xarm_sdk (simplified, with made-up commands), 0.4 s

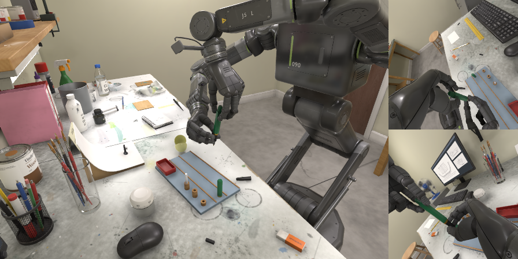R 508 -9 141, -8 97 -22, 100 9 3, 6, tips 15 35 125, 23 57 125, 6 56 125, -10 43 56, -22 42 51. L 509 17 232, -3 -24 -97, 4 -97 23, 19, tips 15 -30 125, 24 -64 126, 7 -64 125, -10 -40 66, -22 -39 60. Base. Camera 898 478 511, -48 -73 -48, -82 57 -4
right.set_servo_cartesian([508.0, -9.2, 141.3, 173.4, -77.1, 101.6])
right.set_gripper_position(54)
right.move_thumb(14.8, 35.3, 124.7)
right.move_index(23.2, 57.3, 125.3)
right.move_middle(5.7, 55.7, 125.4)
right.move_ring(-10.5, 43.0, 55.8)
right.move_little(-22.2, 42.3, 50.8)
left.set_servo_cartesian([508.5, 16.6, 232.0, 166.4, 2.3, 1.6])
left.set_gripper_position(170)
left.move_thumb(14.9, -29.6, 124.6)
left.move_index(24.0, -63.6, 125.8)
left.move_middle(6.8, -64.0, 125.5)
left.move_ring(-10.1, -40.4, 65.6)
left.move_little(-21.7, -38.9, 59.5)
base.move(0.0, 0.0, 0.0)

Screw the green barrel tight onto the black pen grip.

right.set_servo_cartesian([507.5, -8.4, 141.3, 173.6, -77.0, 101.5])
right.set_gripper_position(0)
right.move_thumb(15.3, 51.5, 119.4)
right.move_index(22.0, 50.5, 122.4)
right.move_middle(5.2, 47.6, 121.8)
right.move_ring(-10.7, 43.2, 55.6)
right.move_little(-21.8, 42.3, 50.6)
left.set_servo_cartesian([507.4, 17.4, 231.7, 166.5, 2.6, 2.4])
left.set_gripper_position(0)
left.move_thumb(15.0, -35.4, 124.6)
left.move_index(24.1, -53.8, 125.8)
left.move_middle(6.8, -58.2, 125.6)
left.move_ring(-10.2, -40.4, 65.4)
left.move_little(-21.4, -38.9, 59.5)
base.move(0.0, 0.1, 0.0)
